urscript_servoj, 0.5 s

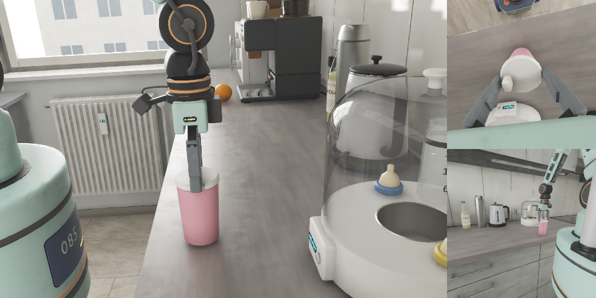R joints 21 20 19 136 -15 26 10, 395 -24 117, 0 0 -100, 0 100 0, 70. Torso joints 243. Camera 433 -591 377, 1 93 -36, 100 -3 -5
servoj([0.3596, 0.3498, 0.3279, 2.3658, -0.2545, 0.4576, 0.1793])
rq_move(30)
set_torso([0.243])

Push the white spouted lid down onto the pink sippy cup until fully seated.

servoj([0.3508, 0.3641, 0.3186, 2.3664, -0.2649, 0.4436, 0.1887])
rq_move(0)
